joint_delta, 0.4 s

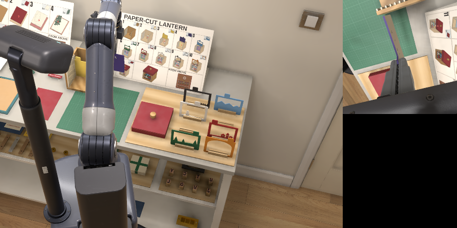R joints 10 45 61 0 76 104, 599 -98 264, -2 0 -100, 91 -41 -2, 1. Torso joints 590. Base. Camera -895 -8 1583, 64 -15 -75, -17 -98 5

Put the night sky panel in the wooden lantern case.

R423604314505586577499 B500500500
